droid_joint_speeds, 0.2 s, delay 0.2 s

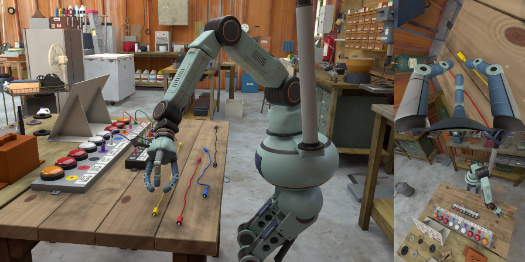R joints -38 41 98 87 34 49, 383 517 59, -2 77 -64, 0 -64 -77, 28, tips 0 -22 146, 19 11 147, -19 11 147. Torso joints 266. Base. Camera 200 1369 464, 9 -96 -27, -100 -9 1

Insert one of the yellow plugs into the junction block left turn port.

[-0.07, 0.19, -0.19, 0.06, -0.05, -0.01, 0.81, 0.000, 0.000, 0.000, 0.000, 0.000, 0.000, 0.000, 0.000, 0.000, 0.000, 0.000, 0.000, 0.00]
